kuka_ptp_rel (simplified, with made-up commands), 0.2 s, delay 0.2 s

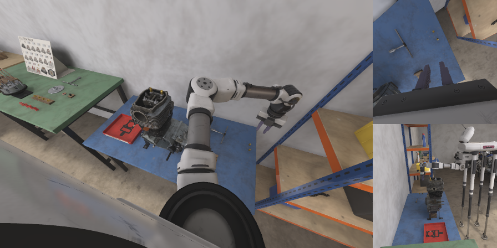R joints -23 100 99 90 -99 -81 -49, 764 -199 265, 0 1 -100, -28 -96 -1, 24. Torso joints 664. Base. Head 21 50. Camera 242 28 791, 60 23 -77, 36 -93 0

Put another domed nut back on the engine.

PTP_REL {A1 3.39, A2 -4.76, A3 3.28, A4 -5.47, A5 3.00, A6 3.61, A7 -3.87}
SET_torso({t1 3.9})
